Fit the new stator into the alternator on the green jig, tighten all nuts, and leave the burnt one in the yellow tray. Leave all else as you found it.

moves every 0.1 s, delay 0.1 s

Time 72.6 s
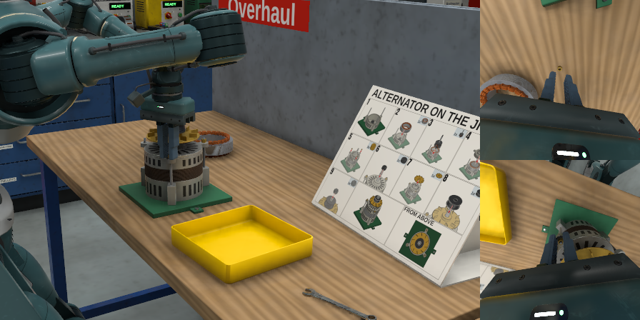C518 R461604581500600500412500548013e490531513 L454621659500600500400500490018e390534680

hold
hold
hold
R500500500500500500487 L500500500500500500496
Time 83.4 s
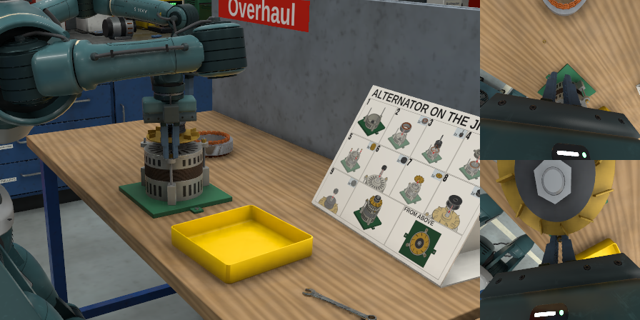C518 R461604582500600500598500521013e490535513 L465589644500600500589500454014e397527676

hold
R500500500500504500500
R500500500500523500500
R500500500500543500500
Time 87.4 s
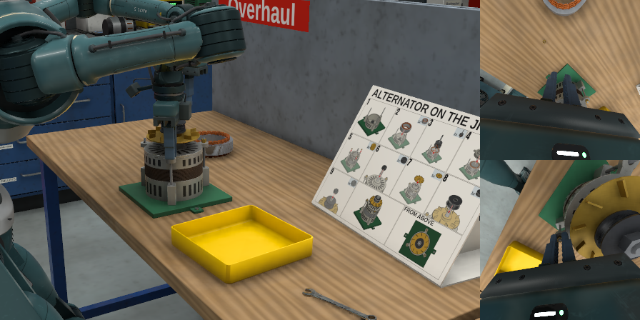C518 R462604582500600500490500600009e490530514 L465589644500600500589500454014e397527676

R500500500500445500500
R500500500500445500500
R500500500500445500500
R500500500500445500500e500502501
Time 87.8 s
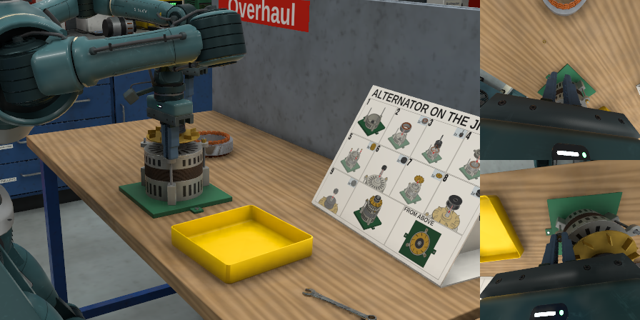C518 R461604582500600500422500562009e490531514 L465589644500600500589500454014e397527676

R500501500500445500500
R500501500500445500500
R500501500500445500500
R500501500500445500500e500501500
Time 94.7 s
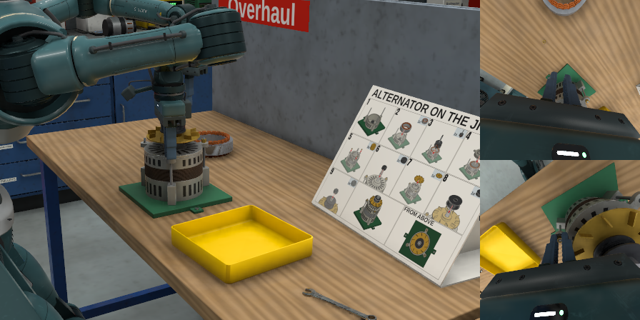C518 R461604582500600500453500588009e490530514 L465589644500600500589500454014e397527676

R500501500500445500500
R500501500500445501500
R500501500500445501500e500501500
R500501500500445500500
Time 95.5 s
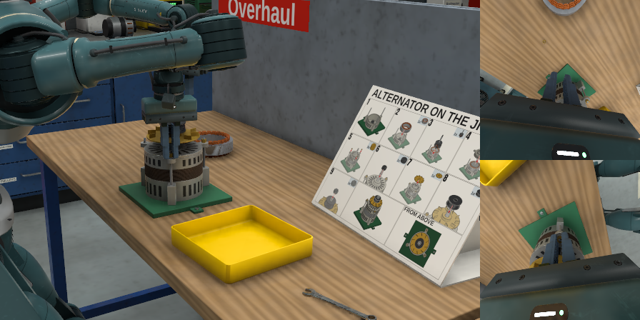C518 R461604582500600500414500449009e490533513 L465589644500600500589500454014e397527676

R500501500500445500500
R500501500500445500500
R500501500500445500500
R500501500500445501500e500500500
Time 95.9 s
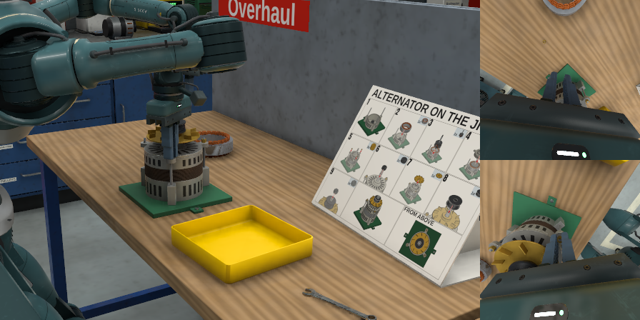C518 R461604582500600500477500403009e490534513 L465589644500600500589500454014e397527676

R500501500500445500500
R500501500500445500500
R500501500499445500500
R500501500500445500500
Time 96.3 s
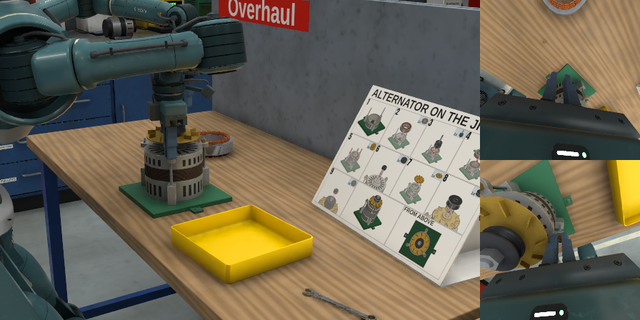C518 R461604582500600500555500416009e490534513 L465589644500600500589500454014e397527676

R500501500500445500500
R500501500500445500500e500499500
R500501500499445500500
R500501500499449500500
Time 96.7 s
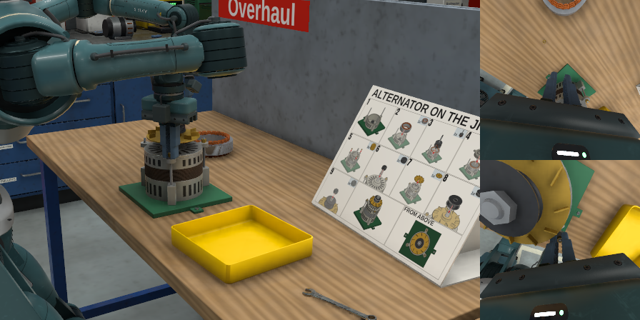C518 R461604582500600500598500481009e490535513 L465589644500600500589500454014e397527676

R500501500500467500500
R500501500500487500500
hold
hold
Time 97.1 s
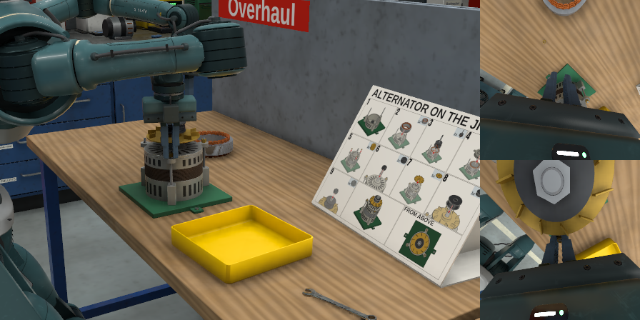C518 R461604582500600500598500521009e490535513 L465589644500600500589500454014e397527676

R500501500500501500510
R500501500500501500505
hold
hold
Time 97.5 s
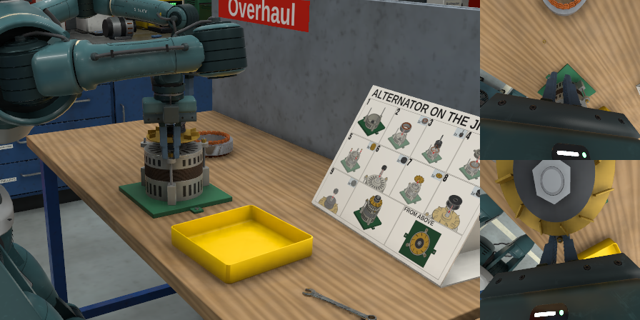C518 R461604582500600500598500520014e490535513 L465589644500600500589500454014e397527676

R500500500500504500500
R500500500500522500500
R500500500500542500500
R500500500500553500500e499497502
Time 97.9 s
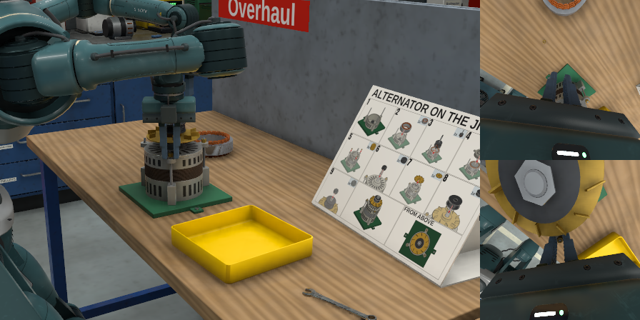C518 R461604582500600500599500489014e490535513 L465589644500600500589500454014e397527676

R500500500500555500500
R501500501500555500500
R501500500500555500500
R500500500500555500500
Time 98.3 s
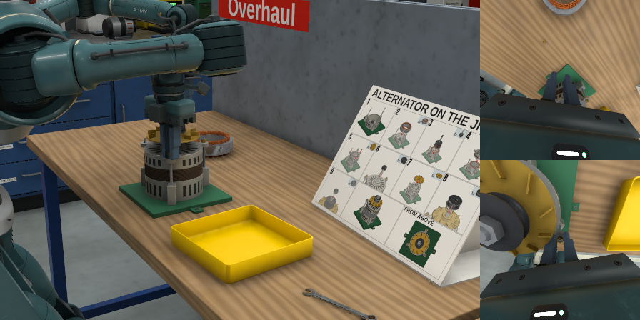C518 R462604582500600500561500421014e490535513 L465589644500600500589500454014e397527676

R500500500500555500500e499497502
R500500500500556500500
R500500500500556500500
R500501500500555500500
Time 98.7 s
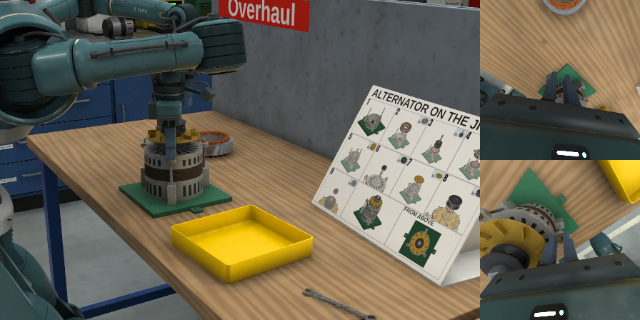C518 R462604582500600500485500401014e490534513 L465589644500600500589500454014e397527676

R500500500500555500500e499497502
R500500500500555500500
R500500500500555500500
R500500500500555500500
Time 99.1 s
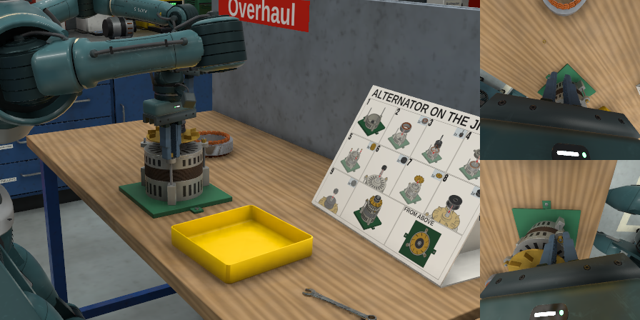C518 R462604582500600500418500442014e490533513 L465589644500600500589500454014e397527676

R500500500500555500500e499495501
R500500500500555500500
R500500500499555500500
R500500500499555500500
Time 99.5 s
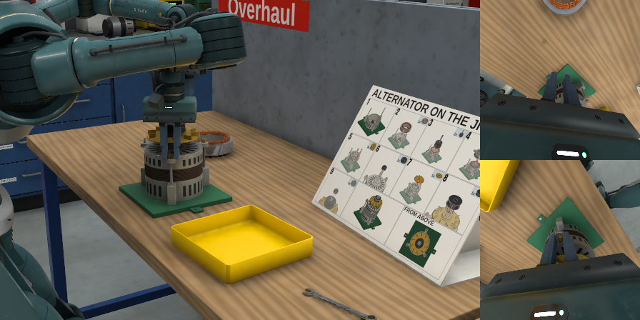C518 R462604582499600500402500519014e490532513 L465589644500600500589500454014e397527676

R500500500500555499500
R500500500500555499500e499495501
R500500500500555500500
R500500500500555500500
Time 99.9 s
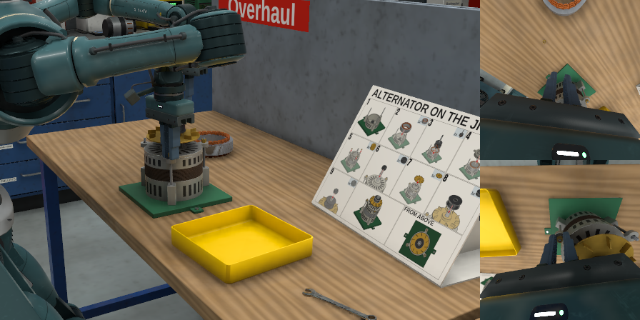C518 R461604582500600500446500584014e490530514 L465589644500600500589500454014e397527676

R500500500500555500500
R500500500500555500500
R500500500500551500500e499494501
R500498500500532500500
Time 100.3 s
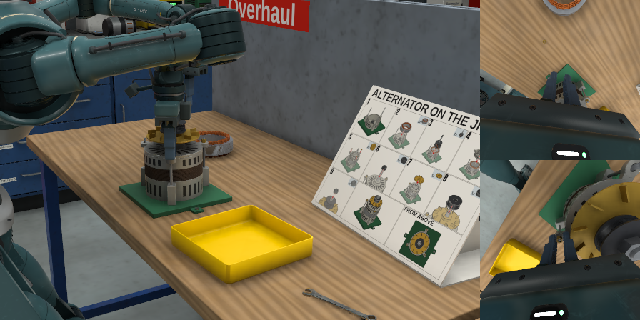C518 R462604582500600500521500598014e489529514 L465589644500600500589500454014e397527676

R500497500500513500500
hold
R500499500
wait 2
R500500500500499500486
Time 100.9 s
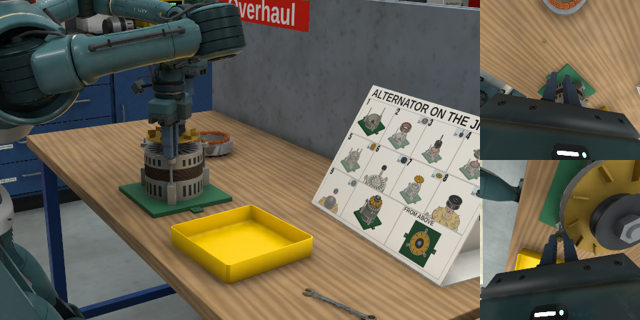C518 R461603582500600500532500595014e489528514 L465589644500600500589500454014e397527676

hold
hold
hold
R500500500500497500500
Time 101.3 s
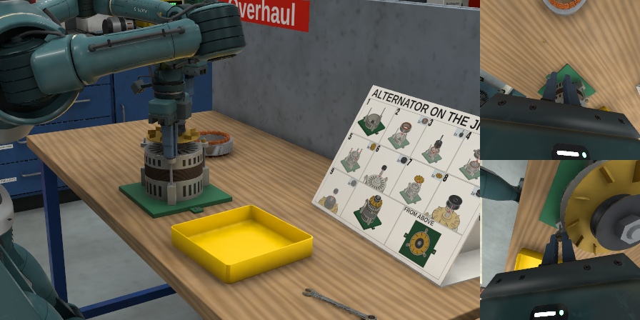C518 R461603582500600500531500595009e489528514 L465589644500600500589500454014e397527676

R500500500500478500500
R500500500500457500500
R500500500500447500500
R500500500500446500500
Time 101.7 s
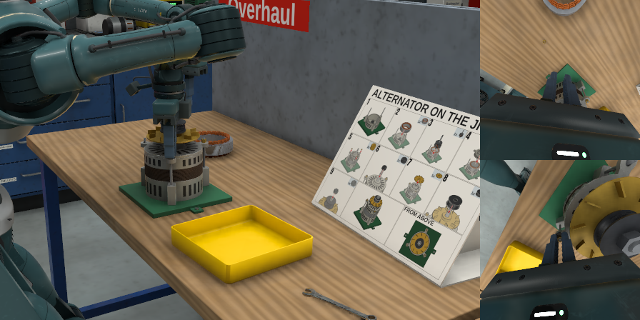C518 R461603582500600500490500600009e489530514 L465589644500600500589500454014e397527676

R500500500500446500500e500501500
R500500500500445500500
R500500500500445500500
R500500500500445500500
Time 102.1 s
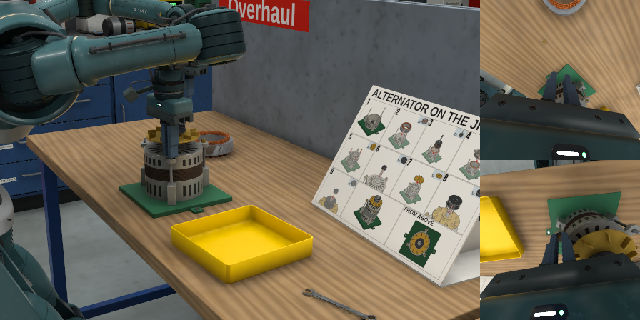C518 R461603582500600500422500562009e490531513 L465589644500600500589500454014e397527676

R500500500500445500500
R500500500500444500500e500501500
R500500500500445500500
R500500500500445500500
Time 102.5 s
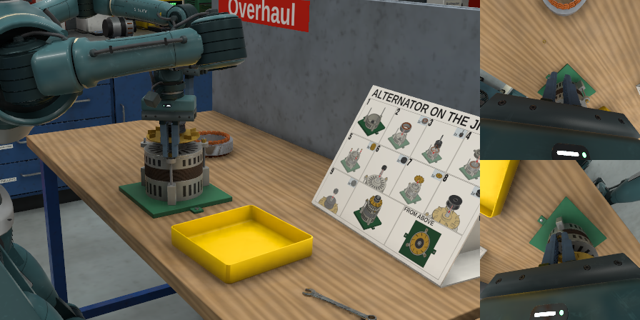C518 R461603582500600500401500487009e490532513 L465589644500600500589500454014e397527676

R500500500500445500500
R500500500500445500500e500500500
R500500500500445500500
R500500500500445500500
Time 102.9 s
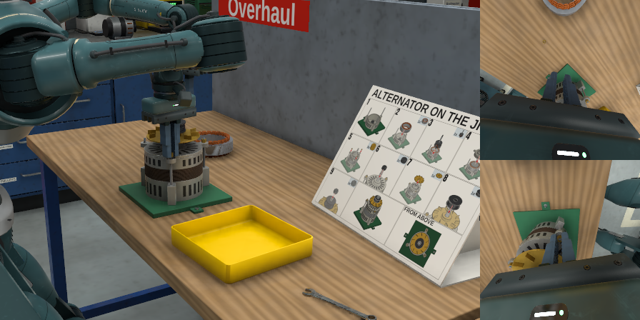C518 R461603582500600500441500419009e490533513 L465589644500600500589500454014e397527676

R500501500500445500500
R500501500499445500500
R500501500499445500500e500502502
R500501500500445500500
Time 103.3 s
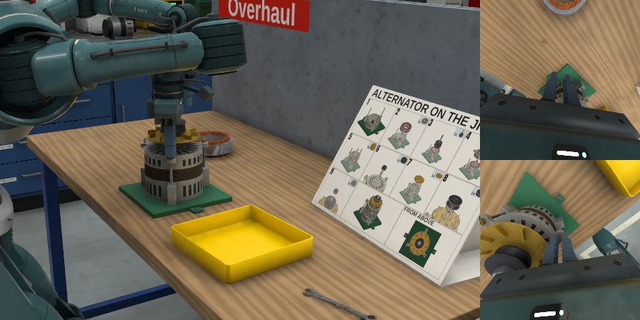C518 R461603582500600500517500402009e490534513 L465589644500600500589500454014e397527676

R500501500500445500500
R500501500500445500500e500501500
R500501500500445501500
R500501500499445500500
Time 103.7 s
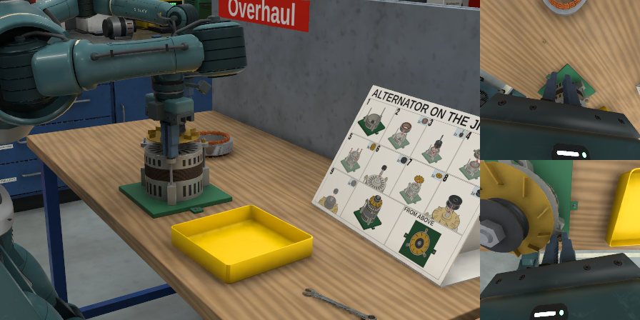C518 R461603582500600500583500444009e490535513 L465589644500600500589500454014e397527676

R500501500500445500500
R500501500500448500500e500500500
R500501500500467500500
hold
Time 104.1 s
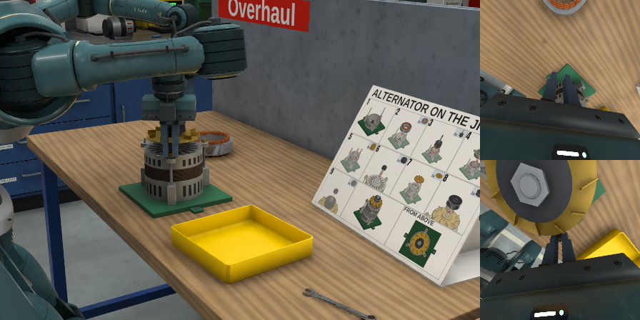C518 R461603582500600500599500516009e490535513 L465589644500600500589500454014e397527676

hold
hold
R501501500500500500510
R501501500500500500505
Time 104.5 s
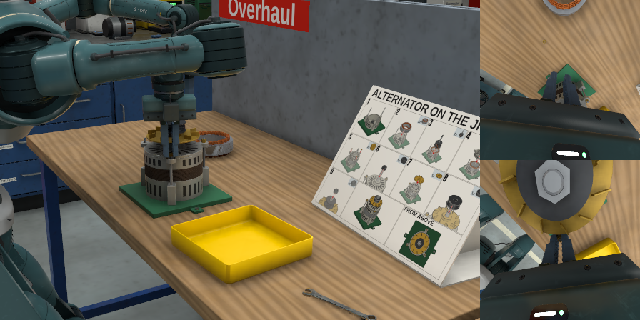C518 R461603582500600500598500521012e490535513 L465589644500600500589500454014e397527676

hold
hold
R500500500500511500500
R500500500500529500500
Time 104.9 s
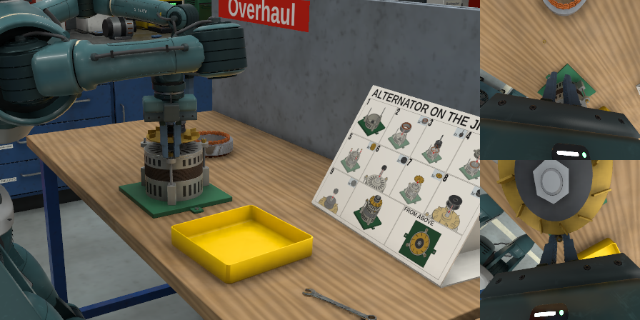C518 R462603582500600500599500515014e490535513 L465589644500600500589500454014e397527676

R500500500500543500500
R499500500500547500500
R499500500500548500500e500497500
R500500500500547500500
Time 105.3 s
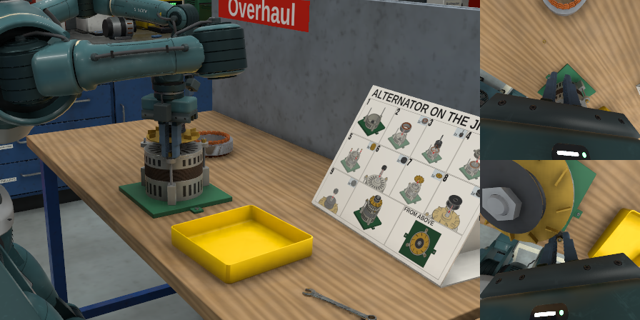C518 R461604582500600500587500451014e490535513 L465589644500600500589500454014e397527676

R500500500500537500500
R500500500500519500500
hold
hold
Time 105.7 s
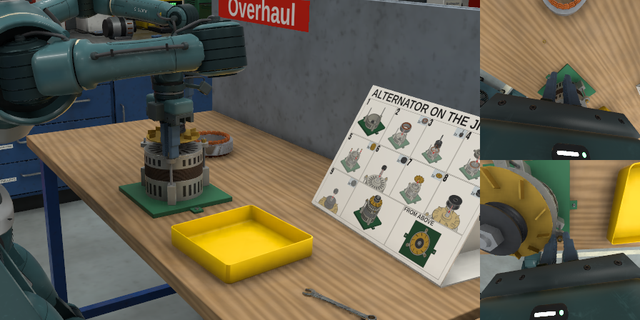C518 R461603582500600500566500425014e490535513 L465589644500600500589500454014e397527676

R500500500500499500486
hold
hold
hold
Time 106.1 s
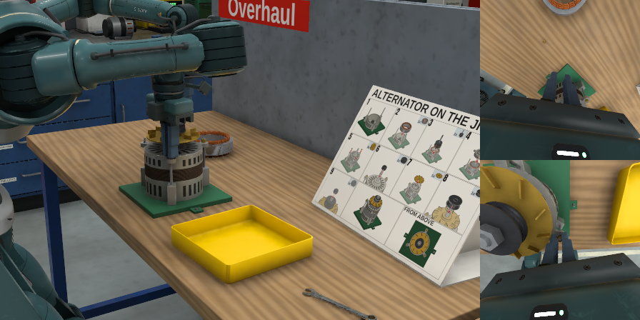C518 R461603582500600500567500425009e490535513 L465589644500600500589500454014e397527676

R500500500500497500500
R500500500500482500500
R500499500500468500500
R500498500500474500500
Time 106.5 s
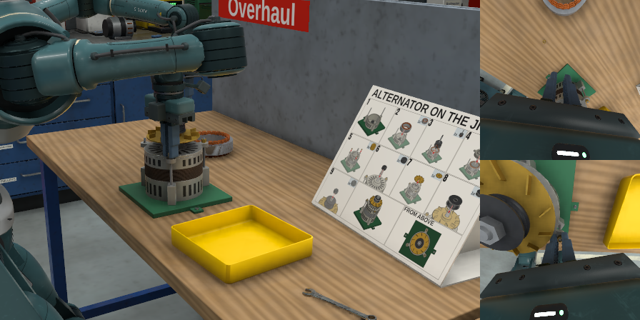C518 R461603582500600500583500444009e490535513 L465589644500600500589500454014e397527676

R500496500
R500493500
R500492500
R500495500
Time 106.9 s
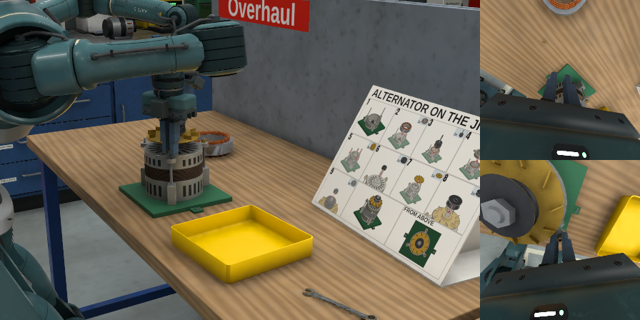C518 R461601582500600500587500451009e490534512 L465589644500600500589500454014e397527676

hold
hold
R501493499 L504501493
R503488496 L508501484
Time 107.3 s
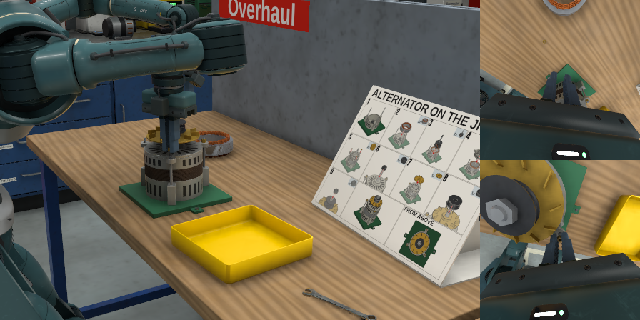C518 R461599582500600500587500451009e490533512 L465589643500600500589500454014e398527675

R509492488e500494484 L513502474
R514500479e500498476 L517502467
R513511471e500504469 L520502462
R510521465 L520502460
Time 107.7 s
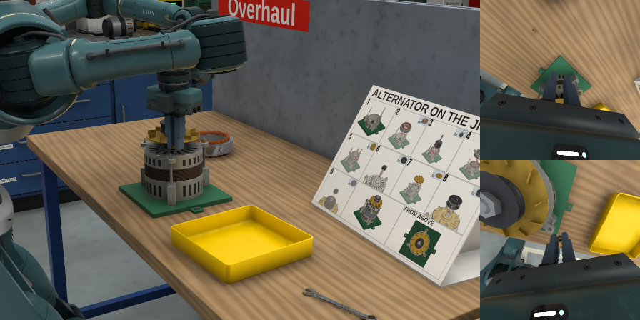C518 R466599574500600500587500451009e490533502 L472590630500600500589500454014e408526669

R501530465 L519503463
R493535469 L517502468
R488539475 L513502476
R488542480 L508501483
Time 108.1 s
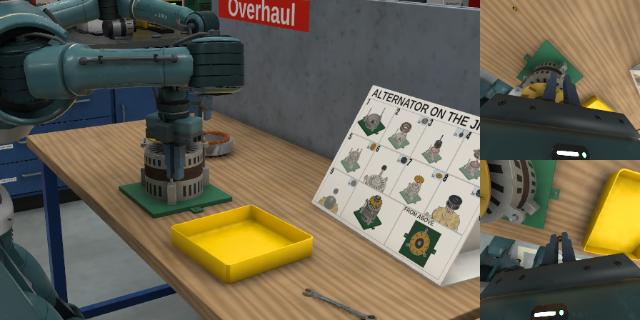C518 R465614560500600500587500451009e489541491 L479591616500600500589500454014e418527660

R490543486 L504500492
R494541492
R497533497
R499523499e500510505
